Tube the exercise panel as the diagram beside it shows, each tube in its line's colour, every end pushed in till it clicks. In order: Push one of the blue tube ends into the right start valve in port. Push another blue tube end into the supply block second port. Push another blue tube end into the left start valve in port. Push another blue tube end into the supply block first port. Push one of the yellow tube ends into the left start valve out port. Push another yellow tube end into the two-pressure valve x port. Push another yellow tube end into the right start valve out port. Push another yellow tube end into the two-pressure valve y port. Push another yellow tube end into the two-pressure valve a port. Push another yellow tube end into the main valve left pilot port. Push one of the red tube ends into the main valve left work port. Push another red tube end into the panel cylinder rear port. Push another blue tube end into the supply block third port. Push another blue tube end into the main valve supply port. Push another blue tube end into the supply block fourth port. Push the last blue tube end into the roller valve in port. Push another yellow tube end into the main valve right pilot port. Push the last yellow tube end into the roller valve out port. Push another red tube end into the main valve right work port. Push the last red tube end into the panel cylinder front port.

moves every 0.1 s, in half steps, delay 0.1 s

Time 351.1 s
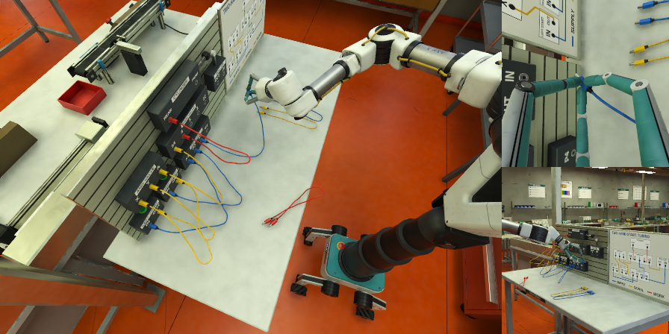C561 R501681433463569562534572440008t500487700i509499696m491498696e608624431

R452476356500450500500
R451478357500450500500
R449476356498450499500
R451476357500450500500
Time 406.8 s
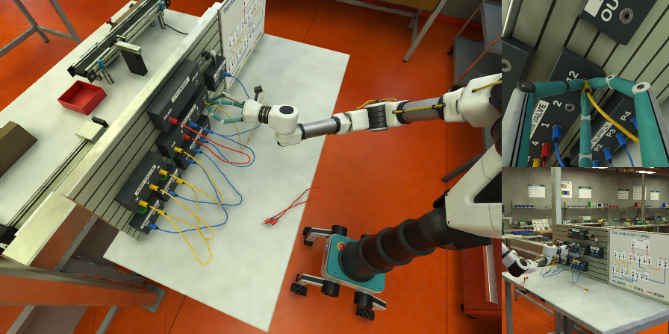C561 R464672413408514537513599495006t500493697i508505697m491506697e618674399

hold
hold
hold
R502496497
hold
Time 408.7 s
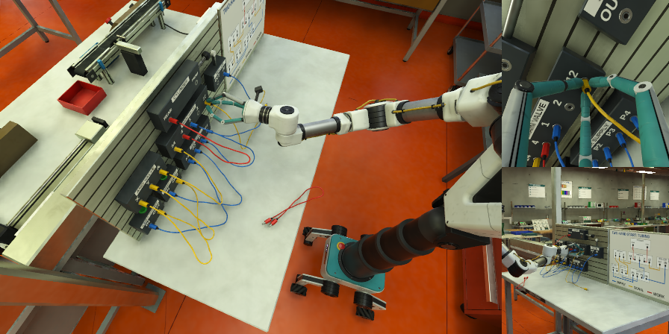C561 R465672413408514537513599495013t500489697i511507698m487508698e619674400

Rt500490502i508504501
Rt500494501i505502501m496502501
R502496497t500497501
R512492493
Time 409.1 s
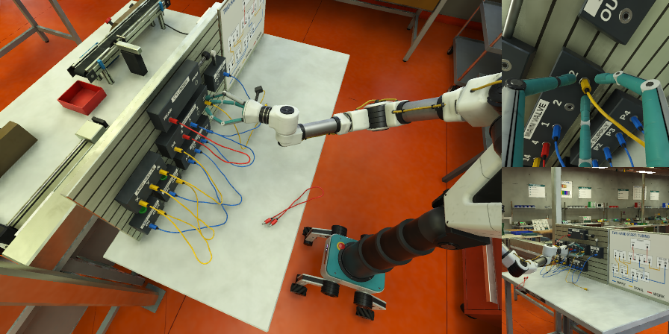C561 R465672413408514537513599495034t500477699i520512699m480512699e619674400

R524488489i501500500
R540480482
R551472480499500497500
R563468479498504489500
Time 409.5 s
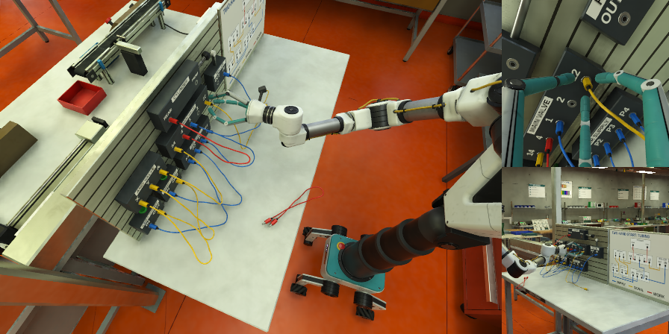C561 R469670411408514537513599495035t500476699i521512699m479512699e622674401

R576470482492508479500
R588482485485512464500
R599492490477516450500
R610498492470520439500
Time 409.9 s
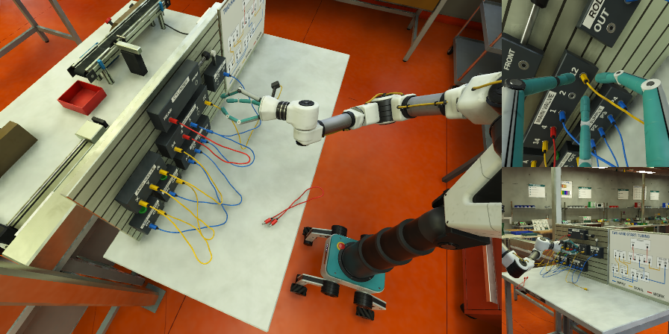C561 R482667409413528540525596488036t500476699i521512699m479512699e627672406

R616502493465522428500
R622504495460524425500e446472503
R619506495457524425500e439476492
R606504497459522434500
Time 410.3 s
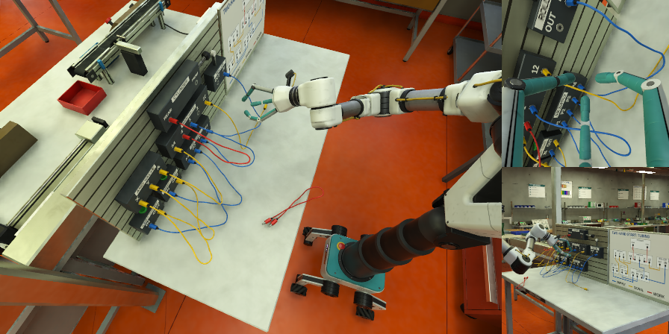C561 R503670408436566539556575464036t500476699i521512699m479512699e623667410

R589502497464518444500e456472503
R567500500472514458500e473464523
R548500500481512471500e491450544
R529500499487508483500e500460540
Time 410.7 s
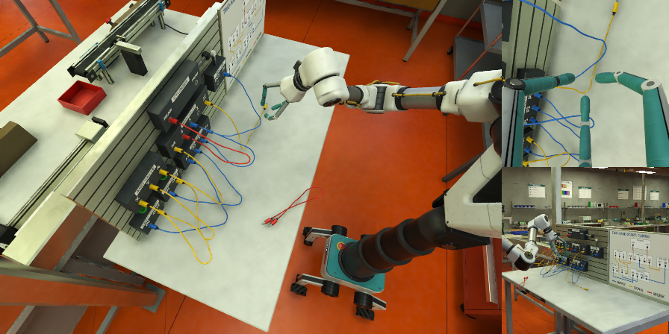C561 R519673407463588529570547446036t500476699i521512699m479512699e615663410

R514498500
hold
hold
hold
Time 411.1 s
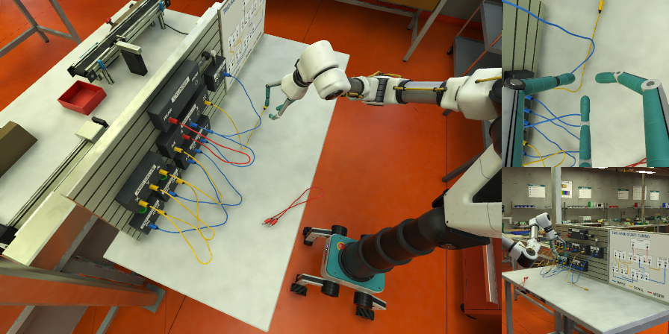C561 R522673408468591526571541442036t500476699i521512699m479512699e615658415

B500495500
B499484500
B498468500
B498455501
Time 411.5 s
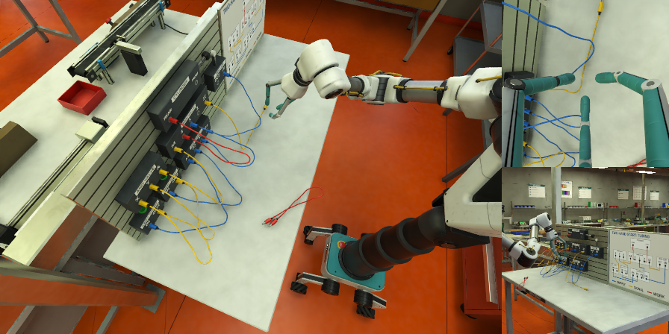C561 R522673409469591526571541442036t500476699i521512699m479512699e616658418

B498446501
B497446500
R504500505500500500500 B497452500
B498464500
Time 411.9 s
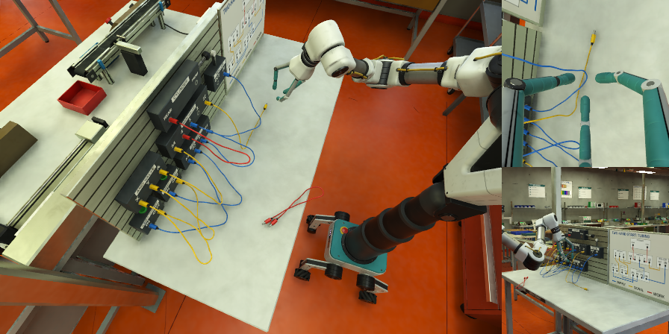C561 R531674433468591525571541442036t500476699i521512699m479512699e625658437

B499479500
hold
hold
hold
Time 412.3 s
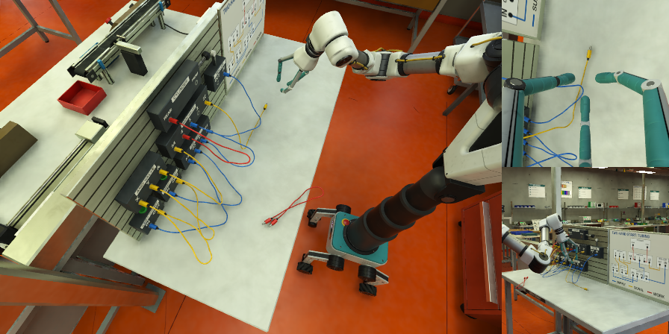C561 R534674440468591525571541442036t500476699i521512699m479512699e626658446

hold
hold
hold
hold
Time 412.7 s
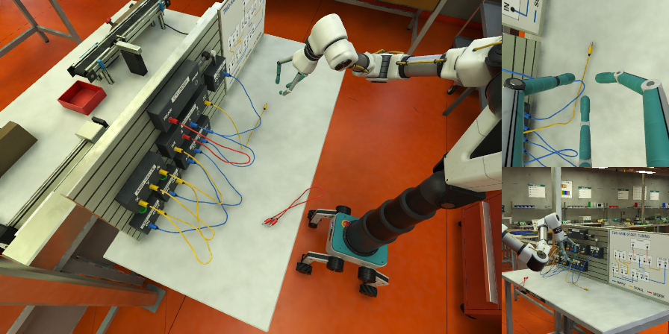C561 R533673437469591526571541443036t500476699i521512699m479512699e626658445

hold
hold
hold
R490512496498516496500e490492501 B500500500
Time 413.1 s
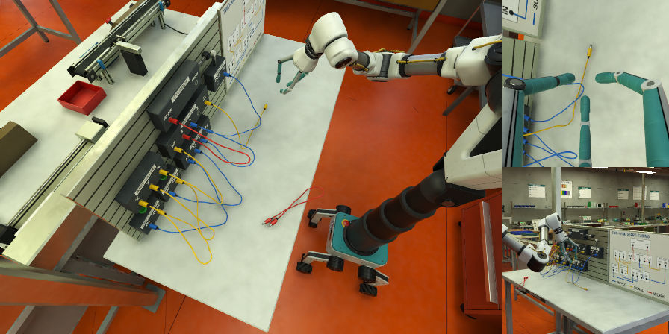C561 R534674439469591526571541442036t500476699i521512699m479512699e627658446

R481532500494534494500e477484499
R466556509489556491500e460482491
R458570518486572489500e450482482
R451582525483584489500e446472485
